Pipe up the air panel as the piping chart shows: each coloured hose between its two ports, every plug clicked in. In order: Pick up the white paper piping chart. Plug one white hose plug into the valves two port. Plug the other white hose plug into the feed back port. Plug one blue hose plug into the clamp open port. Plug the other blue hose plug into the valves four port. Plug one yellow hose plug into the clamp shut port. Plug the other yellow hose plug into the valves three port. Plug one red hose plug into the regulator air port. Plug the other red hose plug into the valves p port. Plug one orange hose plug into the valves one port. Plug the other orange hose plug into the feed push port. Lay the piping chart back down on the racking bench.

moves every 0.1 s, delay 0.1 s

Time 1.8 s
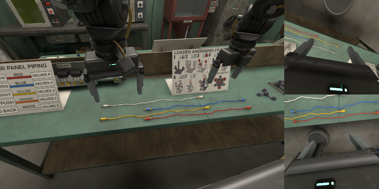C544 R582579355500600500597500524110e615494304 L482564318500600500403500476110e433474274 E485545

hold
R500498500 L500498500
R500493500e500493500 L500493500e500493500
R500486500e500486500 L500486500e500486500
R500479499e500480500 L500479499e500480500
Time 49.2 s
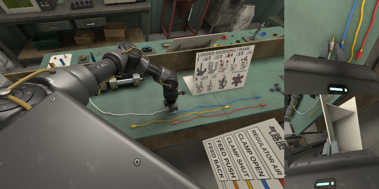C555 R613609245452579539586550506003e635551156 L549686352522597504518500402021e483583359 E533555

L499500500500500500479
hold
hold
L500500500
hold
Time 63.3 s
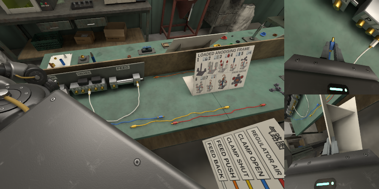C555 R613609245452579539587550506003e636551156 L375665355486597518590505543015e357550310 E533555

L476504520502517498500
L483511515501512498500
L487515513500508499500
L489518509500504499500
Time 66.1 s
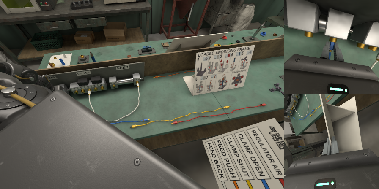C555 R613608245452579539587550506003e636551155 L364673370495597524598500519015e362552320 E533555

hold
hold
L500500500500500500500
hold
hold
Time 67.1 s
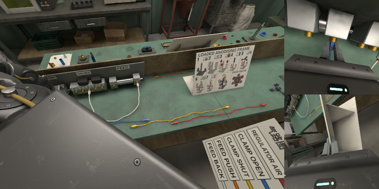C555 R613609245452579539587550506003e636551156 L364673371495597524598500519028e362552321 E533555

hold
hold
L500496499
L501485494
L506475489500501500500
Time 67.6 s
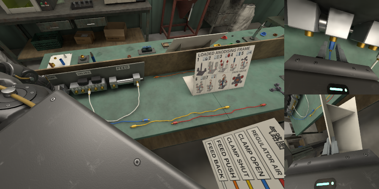C555 R613609245452579539587550506003e636551155 L364672370495597524598500519028e361551318 E533555

L513468484499504500500
L524469483499508500503
L538480485500513500500
L550491487500518499500e499499497
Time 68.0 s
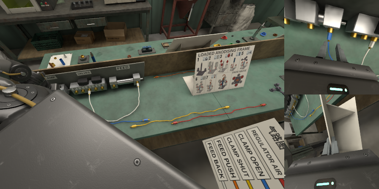C555 R613609245452579539587550506003e636551156 L371660364497597524599500511031e357545309 E533555

L559498487499522499500e502503506
L563500487499523500500e505507515
L565502485500524500500e508508522
L564501486500523500500e510511524
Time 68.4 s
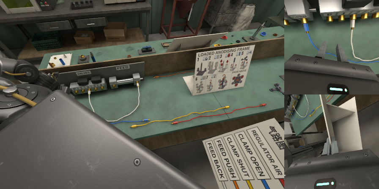C555 R613608245452579539587550506003e636551156 L395659358504597524598500480031e359547314 E533555

L565501485499523500500
L565501486499523500500
L564502486499524499500
L564501487500524499500
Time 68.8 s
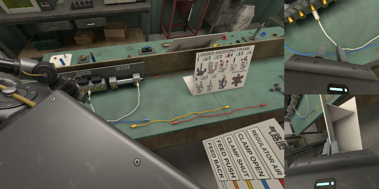C555 R613609245452579539587550506003e636551156 L422659352511597520586501449031e366554329 E533555

L564501486500523500500
L564501485500523500500
L565501485499523500500
L564501486499523500500e562520549
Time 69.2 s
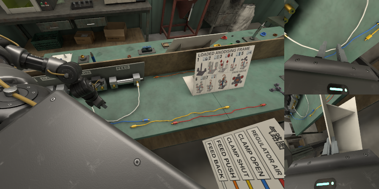C555 R613609245452579539587550506003e636551156 L449660345518597515564500423031e384565348 E533555

L564501487500523500500e569517546
L563500487500523500500
L563501485500523500500
L558504486500521501500
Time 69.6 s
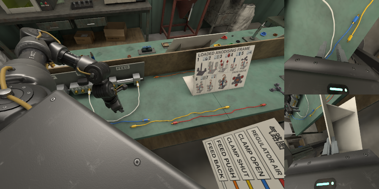C555 R613609245452579539587550506003e635551156 L475660339522597508536500407031e413571364 E533555

L550510488500517501500
L540514491500511500500
L528517493500506499500
L516515495
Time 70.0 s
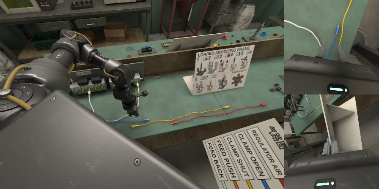C555 R613609245452579539586550506003e635551156 L494665335522597504515500401031e433578368 E533555

L507509498
L501503500500500500500
hold
hold
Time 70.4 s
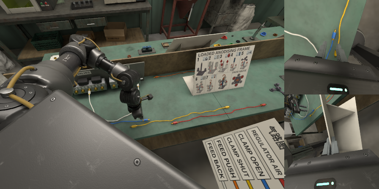C555 R613609245452579539587550506003e636551156 L498668334522597503514500401031e436580367 E533555

L506508499500500500491
L513517498e514510499
L516524497
L515526498
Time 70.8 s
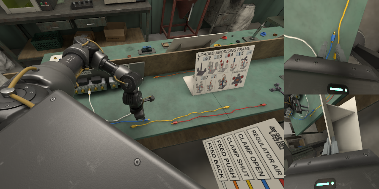C555 R613609245452579539587550506003e636551156 L502674333522597503514500401022e440583367 E533555

L510525498
L504522499
L500518500
L499514500
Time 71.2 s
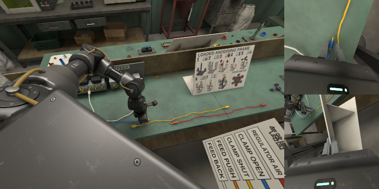C555 R613609245452579539586550506003e635551156 L505683333522597503514500401022e442590364 E533555

L499507500
L500502500
hold
L500501500500500500478
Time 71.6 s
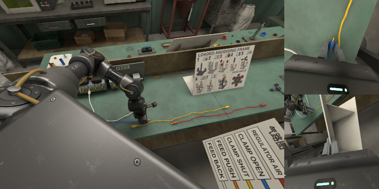C555 R613609245452579539586550506003e635551156 L505685333522597503513500401022e441591364 E533555

hold
hold
L499500500
hold
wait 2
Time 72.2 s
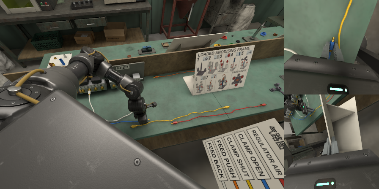C555 R613609245452579539586550506003e635551156 L505685333522597503513500401015e441591363 E533555

L499488500
L498475501500499500500
L492465506500494500500
L483463511500489500500
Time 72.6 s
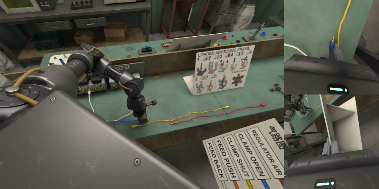C555 R613609245452579539586550506003e635551156 L503677334522597504517500401015e440586365 E533555

L469471519500480500500
L458482526499472500500e458478500
L449489532499467500500e449479495
L446492534500465500500e447480491
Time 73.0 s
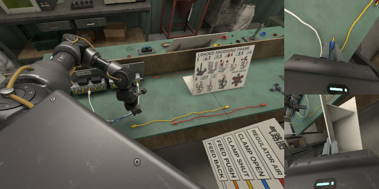C555 R613609245452579539586550506003e635551156 L488668344520597511550499414015e424577366 E533555

L444492535500464500500
L445492534500464501500
L445491534500464501500
L445491534500464501500
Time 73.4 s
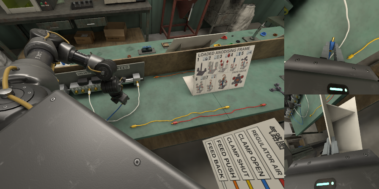C555 R613609245452579539586550506003e635551156 L465664358512597519587499450015e403569360 E533555

L445492534500464500500
L447492533501465500500
L453494529501470500500
L461498523500476501500
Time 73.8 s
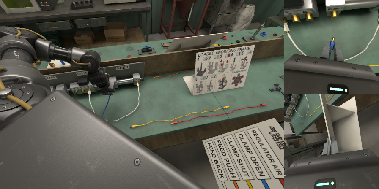C555 R613608245452579539587550506003e636551156 L444661372502597523600499497015e389563352 E533555

L471505517500482501500
L478512511500488501500
L483518507500492500500
L487521504500495500500
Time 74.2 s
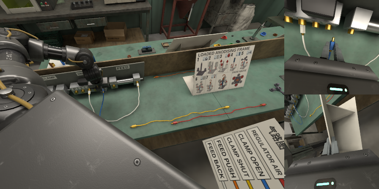C555 R613609245452579539586550506003e635551156 L434665377496597522599500517015e386564349 E533555

L491522501e503504502
L494520499
L498511500
L499504499
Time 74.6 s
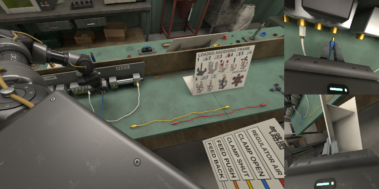C555 R613608245452579539587550506003e636551156 L431673378496597522598500519015e387566350 E533555

hold
hold
hold
L499500504500499500500
L497500507
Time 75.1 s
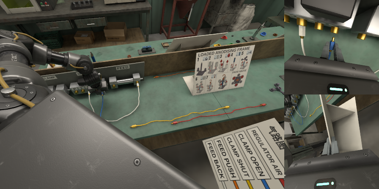C555 R613608245452579539587550506003e636551156 L431673378496597522598500519015e387566350 E533555

L497500508
L497500507
L498499507
L499499507501500500500
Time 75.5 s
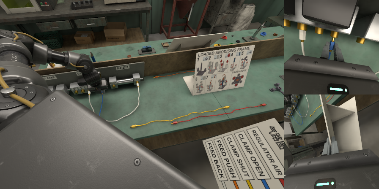C555 R613608245452579539586550506003e635551156 L430673381496597522598500519015e387565350 E533555

L498500510502500500500
L497500512
L497500513502500500500
L497500515503499501500
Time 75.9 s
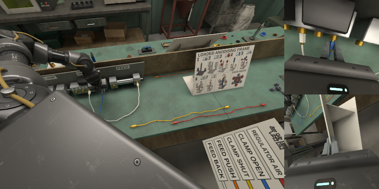C555 R613609245452578539586550506003e635551156 L429673383496598522598500518015e387566351 E533555

L497500515505499501500
L498500510505499501500
L499500504503499500500
L499500499501499500500
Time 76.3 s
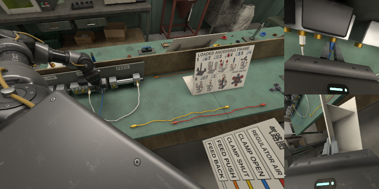C555 R613609245452578539586550506003e635551156 L429673384495597524598500519015e387566351 E533555

L500500498
L500500498500500500500
hold
hold
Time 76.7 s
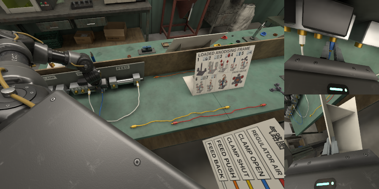C555 R613608245452579539587550506003e636551155 L429673383495597524598500519015e387566350 E533555

hold
L500500500500500500500
hold
hold
hold
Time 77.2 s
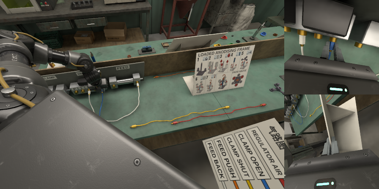C555 R613609245452579539586550506003e635551156 L429673384495597524598500519015e387566350 E533555

L500500499500500500513
hold
hold
hold
